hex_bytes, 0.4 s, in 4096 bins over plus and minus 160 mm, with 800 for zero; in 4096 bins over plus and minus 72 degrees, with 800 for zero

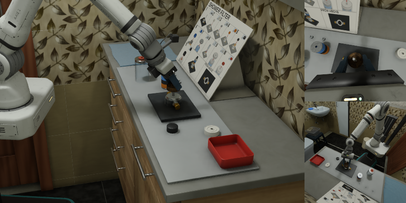R 72 643 1372, 47 84 25, 48 -1 -88, 45. Base. Camera 1604, 0 46 89, 100 0 0

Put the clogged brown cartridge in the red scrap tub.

9CD8074FF800800800AE7800800800
